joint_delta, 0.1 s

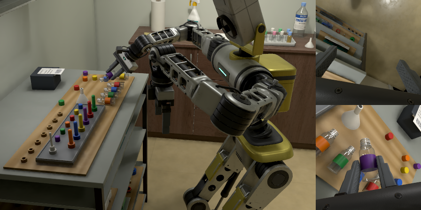R joints 100 86 -101 120 -127 61 0, 481 -413 984, 68 -18 -71, 45 -66 60, 30. L joints 110 49 -86 116 110 -101 69, 362 179 1061, 0 0 -100, 0 100 0, 110. Torso joints 381. Base. Camera 556 1155 1607, -16 -88 -45, -98 18 1

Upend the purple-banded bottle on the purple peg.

R556410465502502547352496 L500500500500500500500500
